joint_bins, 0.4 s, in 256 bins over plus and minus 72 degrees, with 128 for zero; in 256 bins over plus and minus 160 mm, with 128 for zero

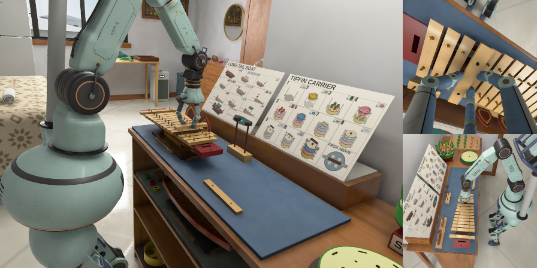R joints -12 15 120 -1 37 -76, 389 90 146, 0 2 -100, 2 100 2, 29, tips 0 -24 146, 19 11 147, -19 12 147. Torso joints 289. Base. Camera -144 -860 501, 49 80 -34, 86 -50 7

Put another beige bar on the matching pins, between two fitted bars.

128 131 129 128 124 128 27 128 128 128 128 128 128 128 128 128 128 128 128 128
